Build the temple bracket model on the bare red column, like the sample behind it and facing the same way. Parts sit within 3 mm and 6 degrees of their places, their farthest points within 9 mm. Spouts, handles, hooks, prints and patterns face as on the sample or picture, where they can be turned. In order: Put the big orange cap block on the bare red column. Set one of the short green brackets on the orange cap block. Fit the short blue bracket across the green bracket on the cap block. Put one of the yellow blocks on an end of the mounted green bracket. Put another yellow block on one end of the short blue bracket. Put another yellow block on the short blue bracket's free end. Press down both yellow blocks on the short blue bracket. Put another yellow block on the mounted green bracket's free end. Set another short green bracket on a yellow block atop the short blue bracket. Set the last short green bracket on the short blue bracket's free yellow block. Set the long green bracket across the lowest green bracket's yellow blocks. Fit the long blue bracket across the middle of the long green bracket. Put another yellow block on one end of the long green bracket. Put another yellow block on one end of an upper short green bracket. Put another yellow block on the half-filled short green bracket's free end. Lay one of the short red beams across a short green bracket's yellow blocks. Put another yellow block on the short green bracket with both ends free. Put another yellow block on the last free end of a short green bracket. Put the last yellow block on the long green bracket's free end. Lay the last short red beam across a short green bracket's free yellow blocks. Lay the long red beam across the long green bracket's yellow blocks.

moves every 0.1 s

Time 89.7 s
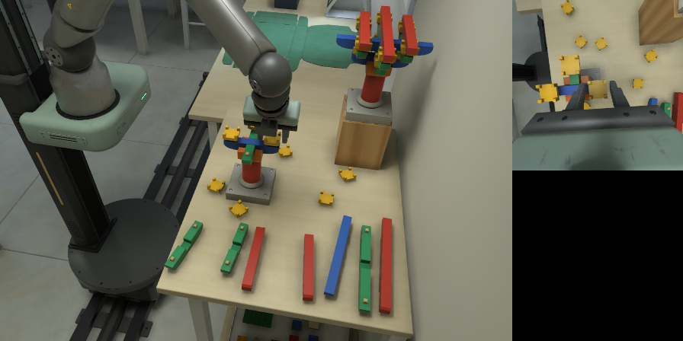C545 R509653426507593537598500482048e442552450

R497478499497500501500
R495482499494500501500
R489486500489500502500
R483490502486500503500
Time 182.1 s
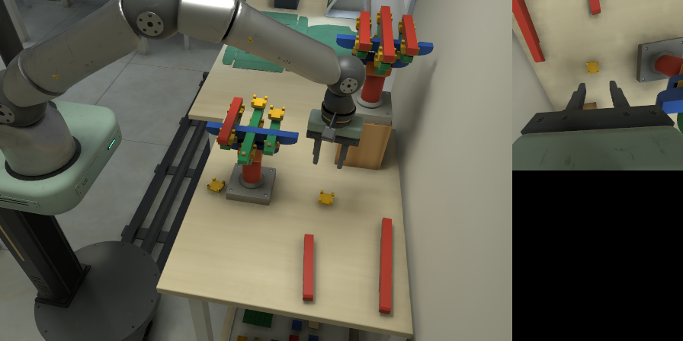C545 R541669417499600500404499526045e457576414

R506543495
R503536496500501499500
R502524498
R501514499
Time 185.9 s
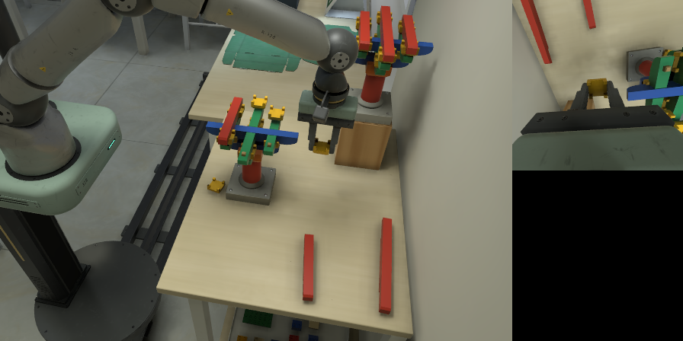C545 R533649414501600500403501524034e448564412

R468461499500497501500
R462467500500498500500
R457477500500498500500
R457488500500498501500
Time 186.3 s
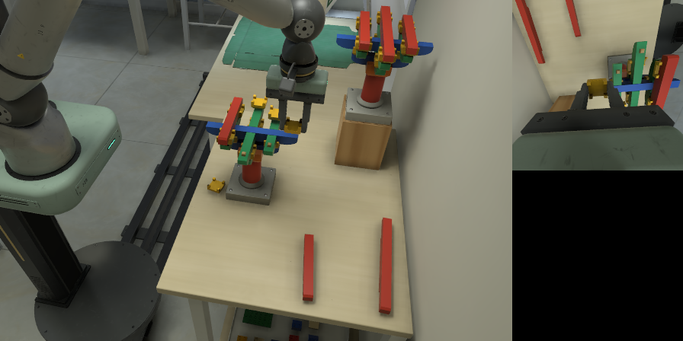C545 R516637413501600500402501520034e432549412

R464501500
R474510500500499501500
R487513500
R495510500
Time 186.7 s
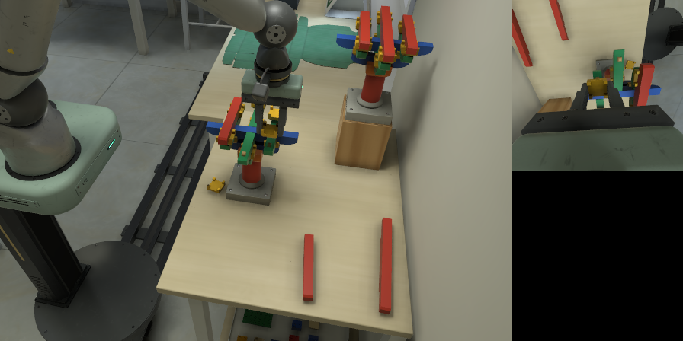C545 R506640413500600500402500519034e424543413

R499506500
hold
R501500500
hold
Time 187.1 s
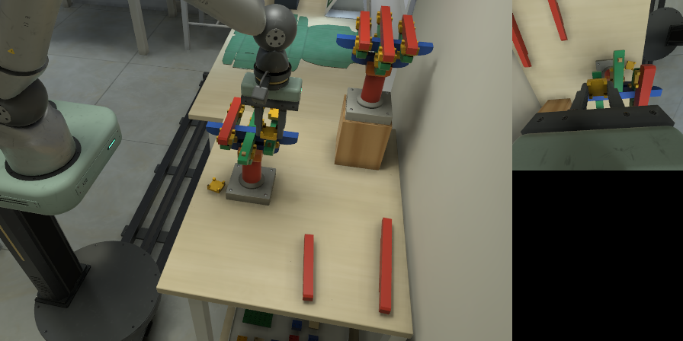C545 R506641413500600500402500519034e424544413

R500501500
R500508500
R501514500500500499500
R501513500
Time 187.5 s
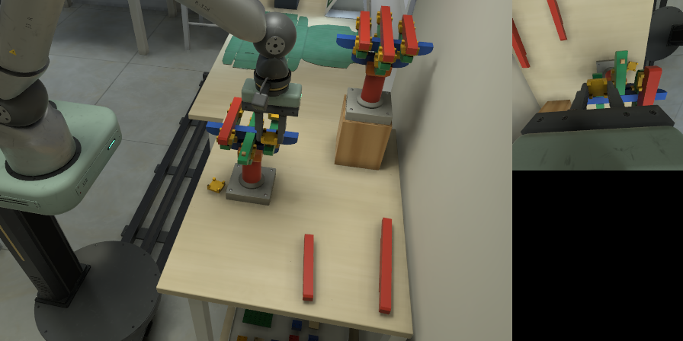C545 R506645413500600500402500519034e426544412

R500508500
hold
R500501500
hold
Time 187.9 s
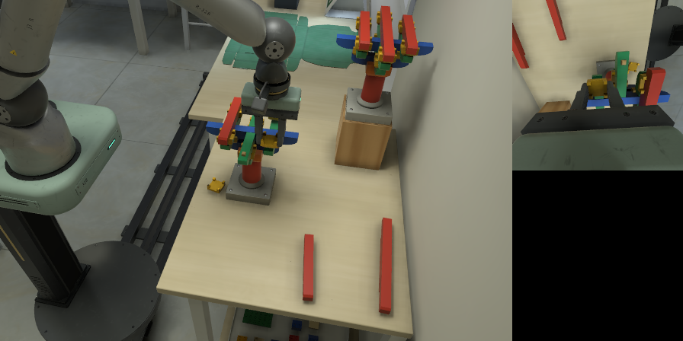C545 R506647413501600500402501519034e426545412

hold
hold
R500500500500500500511
hold
hold
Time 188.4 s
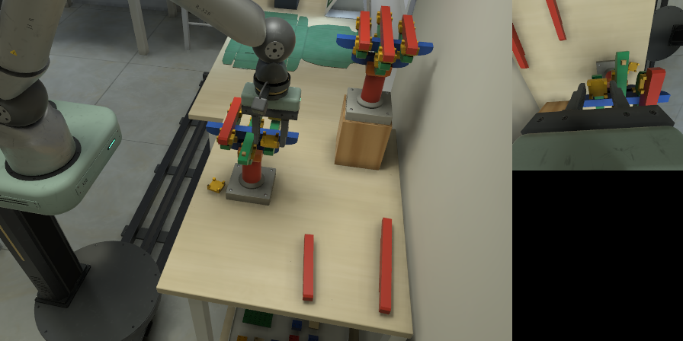C545 R506647413501600500402501519045e426545412

hold
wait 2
R500487500
R499475499
R492474494502500500500
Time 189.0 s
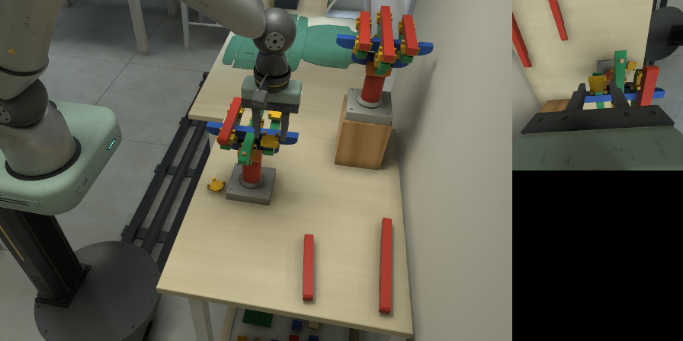C545 R506641413501600500402501519045e424543413

R483480488504501501500
R471489481508503501500
R462500477511505501500
R458512476512506500500
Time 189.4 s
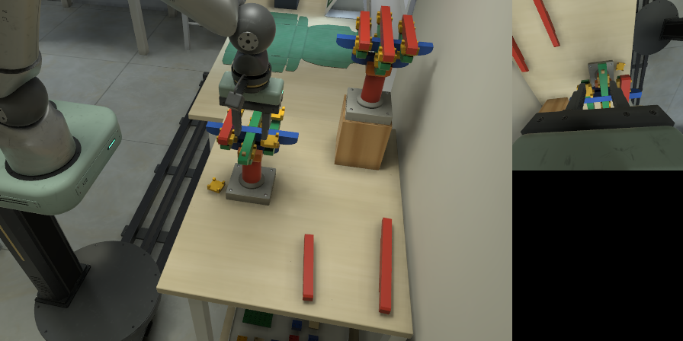C545 R496636407500600509402498522045e413538409

R459521480511506499500
R462530485510506499500
R466536489509506499500
R469540493508506498500
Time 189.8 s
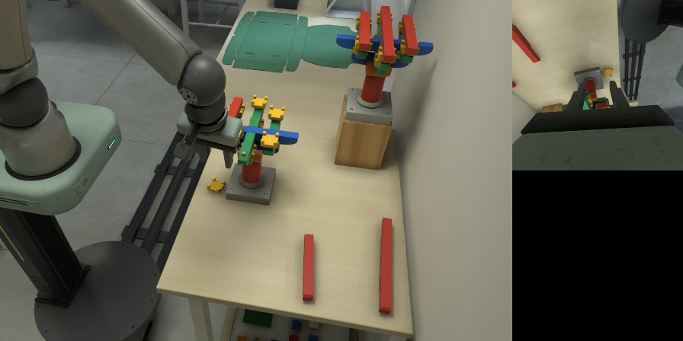C545 R477649398504596527405495531045e407537404

R470542496506506496500e502503488
R473544500504506495500
R477545504503506495500
R484543511502505497500
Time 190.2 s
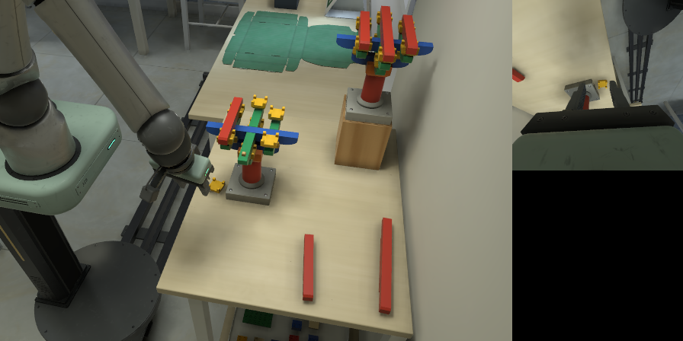C545 R465669398513593533408499540045e409539397

R492538520501502498500
R505528532
R515517539
R519511538
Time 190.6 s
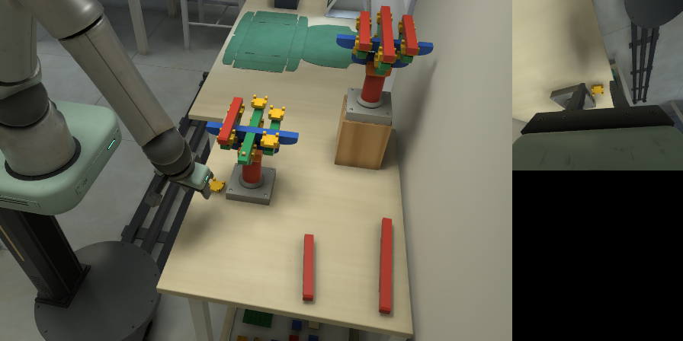C545 R465681409515593534409500542045e418545392

R517508530
R512507519
R506507510
R502505503
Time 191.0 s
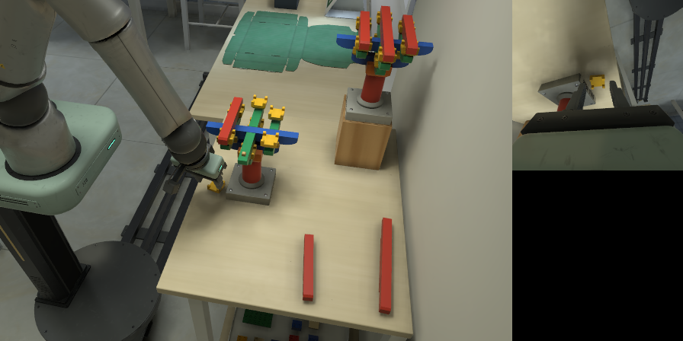C545 R472685420515593534409500542045e425549393

hold
hold
hold
R500500500500501500495
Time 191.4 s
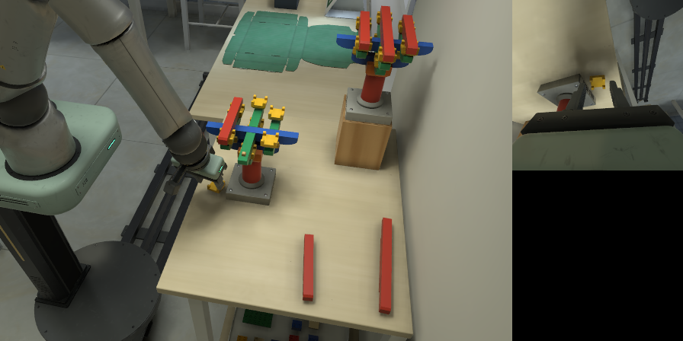C545 R472686421516593534409500542043e425549393

hold
hold
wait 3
R502508503
R503517506
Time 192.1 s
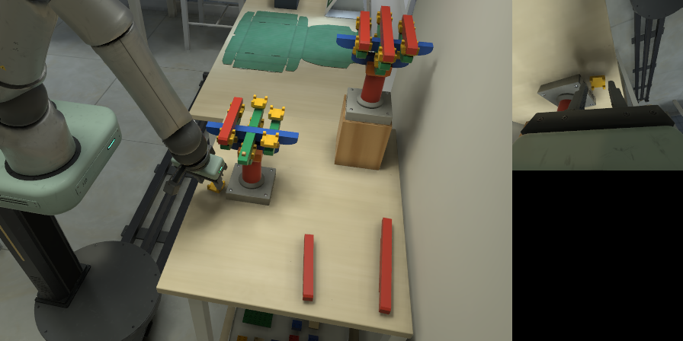C545 R472687421516593534409500542040e427550392

R504518506
R503514505
R502510504
R501507503
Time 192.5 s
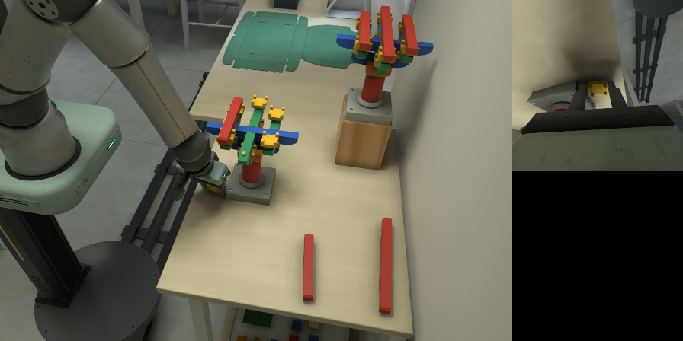C545 R473693423516593534409500542040e432556388

R500503501
R500501500
hold
hold
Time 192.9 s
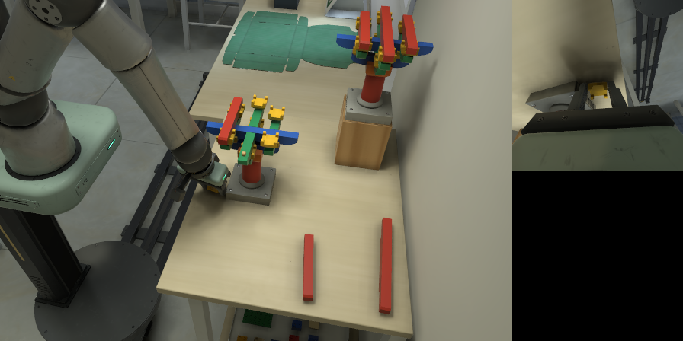C545 R473695424516593534409500542040e433557388

R500500500500500500461
hold
hold
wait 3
R497491495
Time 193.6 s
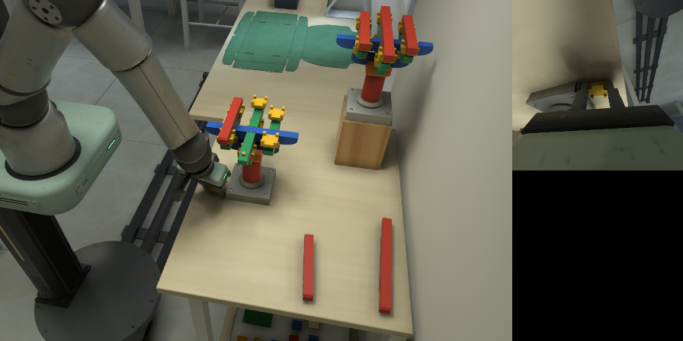C545 R473695424516593534409500542034e433557388

R493483489e483484508
R486482478e478483502
R481485469e474485494
R477486462501499500500e472487491
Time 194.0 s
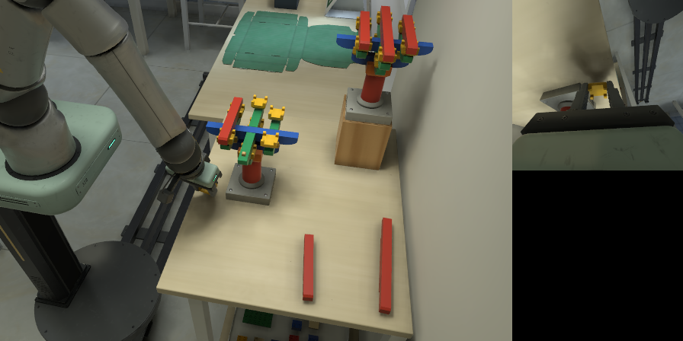C545 R469688416516593534409500542034e423550388

R475486460500498500500e472487494
R477483459500496500500e473486499
R481477461500496500500
R490469467500496500500
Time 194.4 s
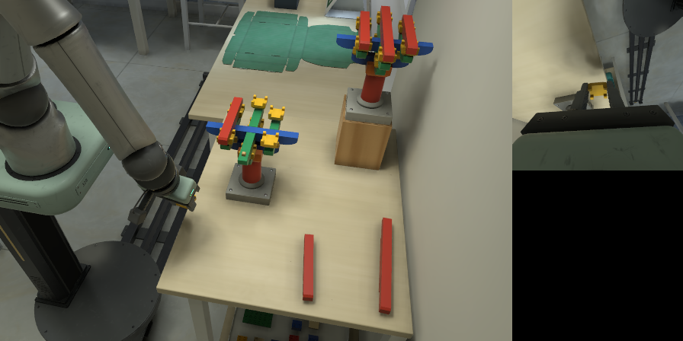C545 R458679396515593535408501538034e411543387

R499462475500495500500
R510458485500495501500
R518456493500496501500
R524456501500496500500
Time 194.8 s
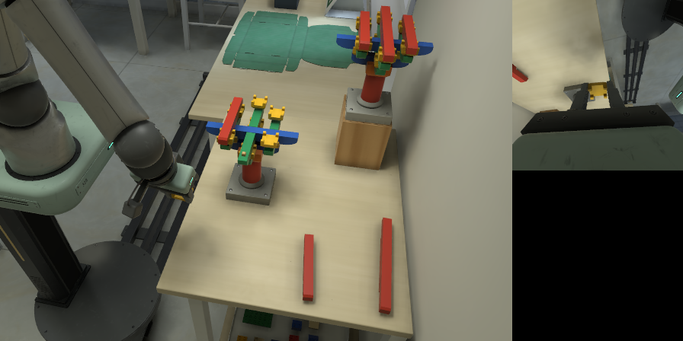C545 R461661389512593536405500532034e403537396

R526457505500496500500
R528460509500496500500
R530462511501496500500
R533465514501495500500
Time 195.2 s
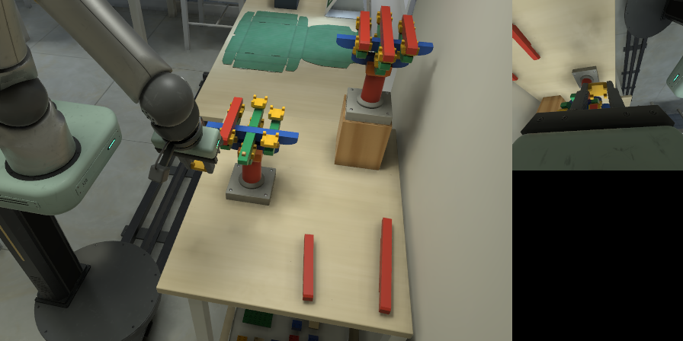C545 R473642392509593536403500526034e401535402

R534469516500495499500
R533480519500497499500
R530493520500498500500
R524509516500498500500
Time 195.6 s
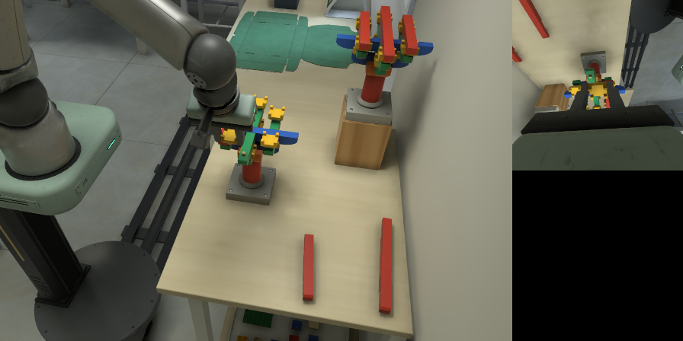C545 R488633400507593537402500520034e407537402

R515519512
R507518507
R502512502500500500500
R500506500
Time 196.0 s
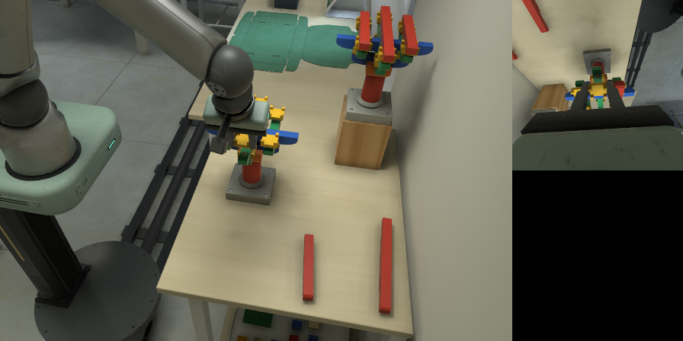C545 R492640404507593537402500519034e412540400

hold
hold
hold
R500507499
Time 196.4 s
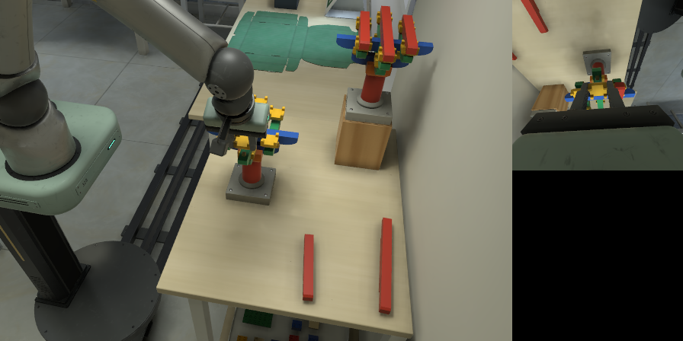C545 R492641404507593537402500519034e412540400

R500514498
R500513499
R500507500
R500503500
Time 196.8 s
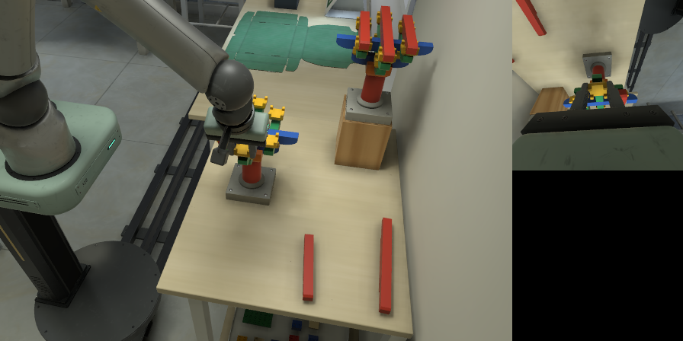C545 R492645403507593537402500519034e414541399

hold
hold
R500500500500500500510
hold
hold
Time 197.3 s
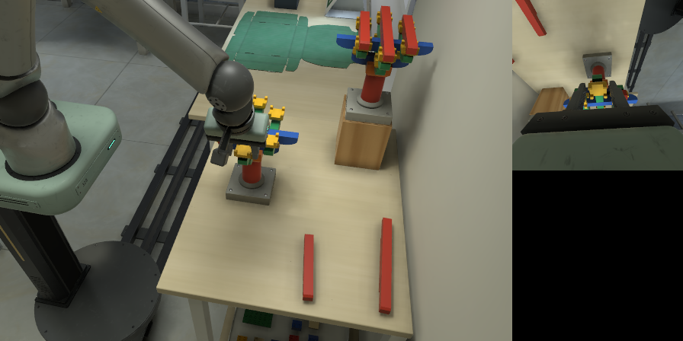C545 R492645403507593537402500519044e414541399

hold
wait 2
R499488495
R499476490
R504476483
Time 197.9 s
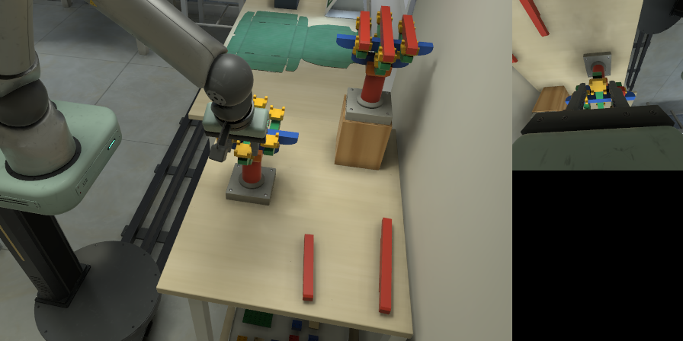C545 R492640401507593537402500519044e412540399

R512485477
R522501472500500499500
R530516469500500497500
R533529470499499496500
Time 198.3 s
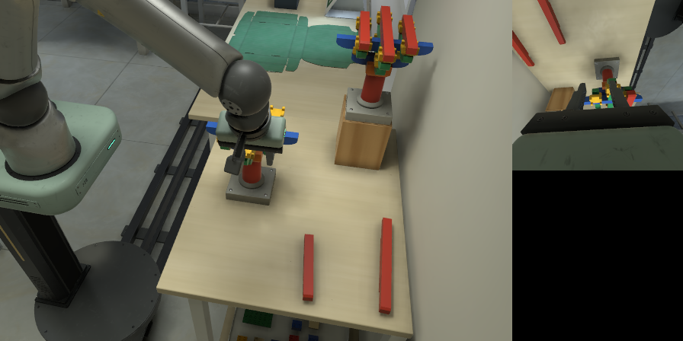C545 R501640389509593537402502519044e419545393

R531536473497499495500
R530538475495499496500
R530539476492498498500
R530541477489498501500
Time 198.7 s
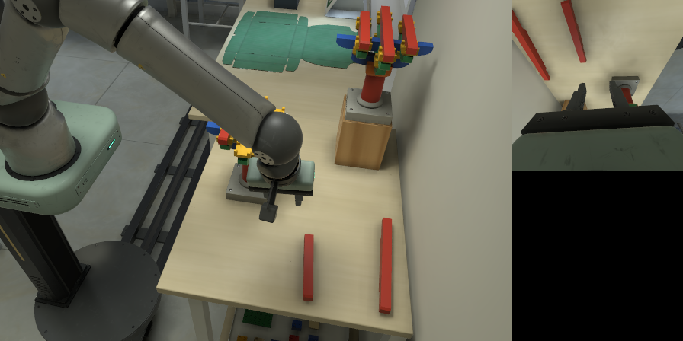C545 R513654379512594532402507516044e432558385

R529542478486498503500
R525542480485498505500
R520541482484498506500
R513538488486499506500
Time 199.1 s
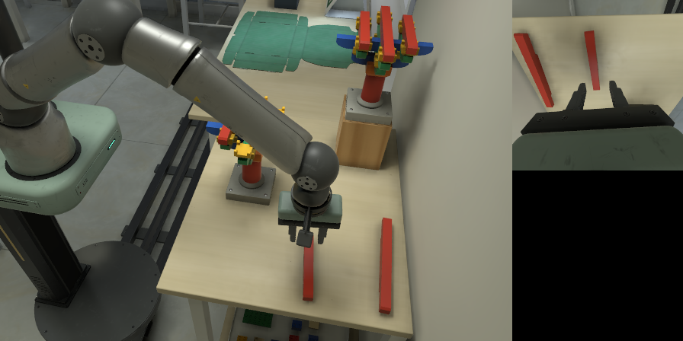C545 R525672369506599513401504512044e448573388

R507534493490499504500
R502525497494499502500
R500515499
R500506500
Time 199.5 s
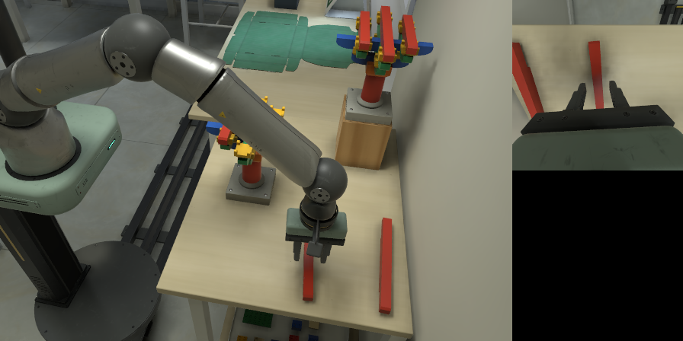C545 R527686367500600500401500510044e454580391

hold
hold
R500508501500500500487
R500515501
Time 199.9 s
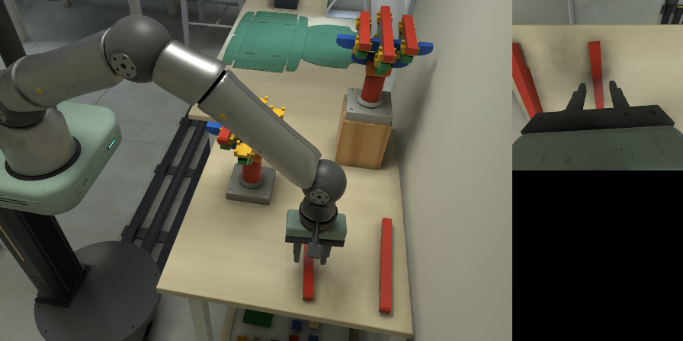C545 R527688367500600500401500510040e454581390

R500516501
R501512500
R501509500
R500506500
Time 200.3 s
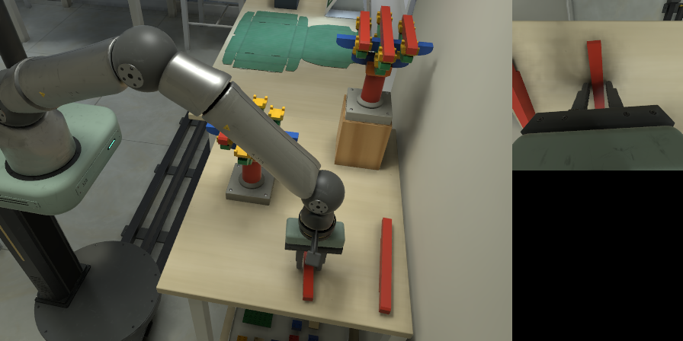C545 R527694367500600500401500510031e456585390

hold
R499501500
hold
hold
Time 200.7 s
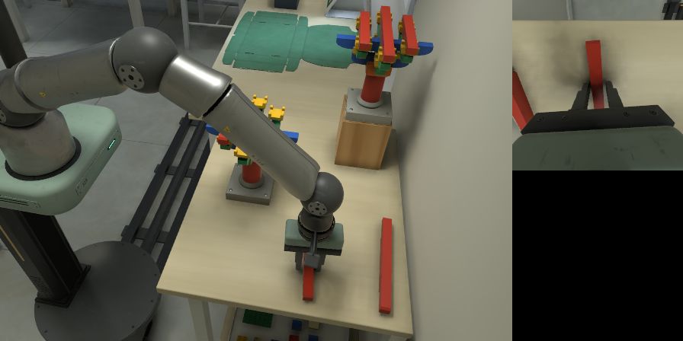C545 R527694367500600500401500510031e456585390

R501500500500500500469
hold
R500500500
hold
hold
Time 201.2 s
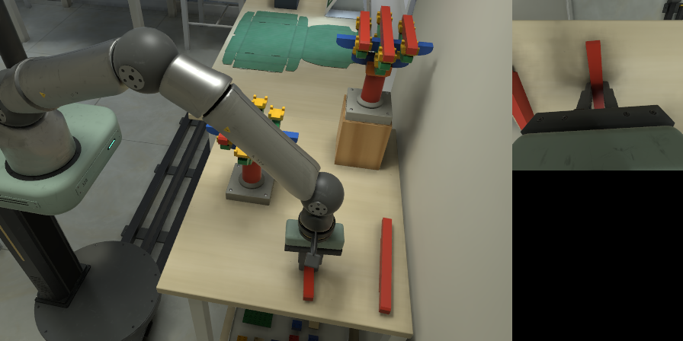C545 R527694367500600500400500510019e456585390

hold
R500486501e497491505
R499471503e493482507
R497460509500501500500e489474509
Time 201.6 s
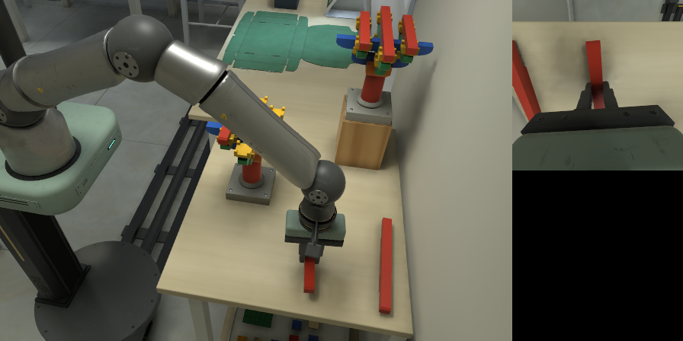C545 R527688367500600500400500510019e455581391

R496455516501501500500e486470512
R495453522501501500500
R493455526501501500500
R493457529502502500500
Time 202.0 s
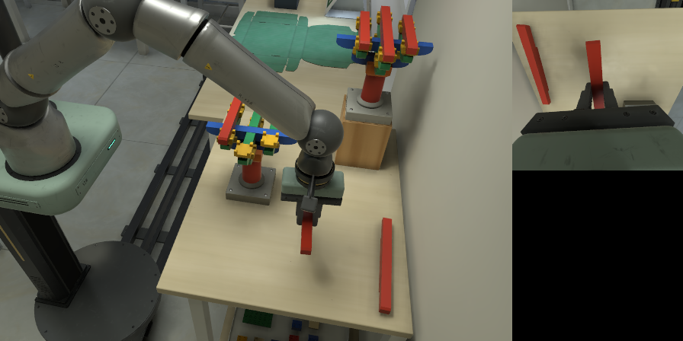C545 R525668377501600501401501512019e447567398

R492458531
R491460533501501501500
R491461534500502501500
R491463535
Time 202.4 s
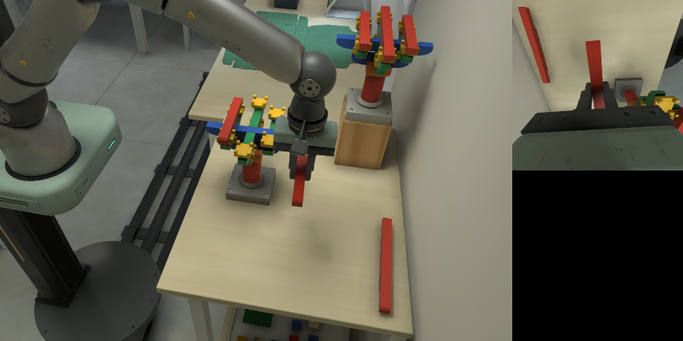C545 R520648393500600502401500515019e439556406

R489464536500502500500
R488466537500502500500
R487469539499502501500
R486476542
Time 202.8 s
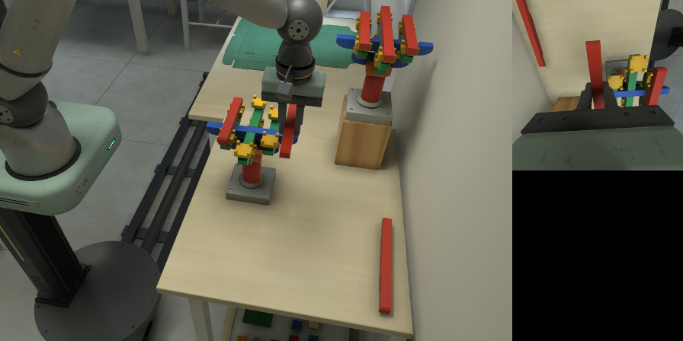C545 R516635408500600501402500518019e430547414

R484483542499501500500
R485496535
R487508527
R493513515
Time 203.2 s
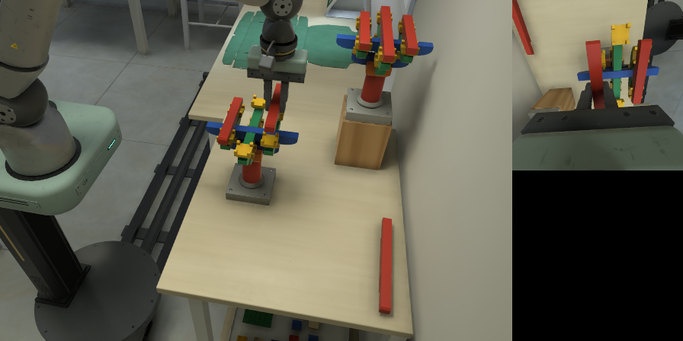C545 R509633424500600500402500518019e424543420

R497511506
R499507501
R500502500
hold
hold
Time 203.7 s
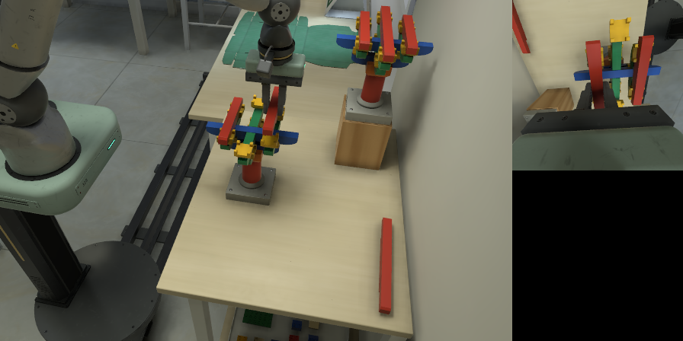C545 R508635425500600500402500518019e424543420

R501509499501500500500
R501517499501500499500
R501516500501500499500
R500510501
